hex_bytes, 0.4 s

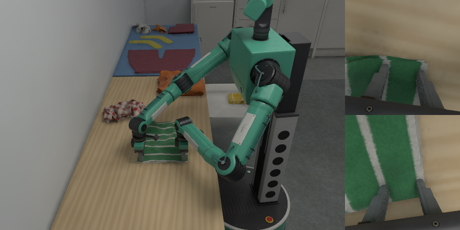R -197 1102 1219, 1 100 -1, -4 -1 -100, 44. L 28 1102 1218, -1 100 0, -2 0 -100, 44. Base. Camera 1896, -2 57 82, 100 3 0

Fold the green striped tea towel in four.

7FE8017F28058107FDAAC7FF7FF7E47F9802800AC4800800800
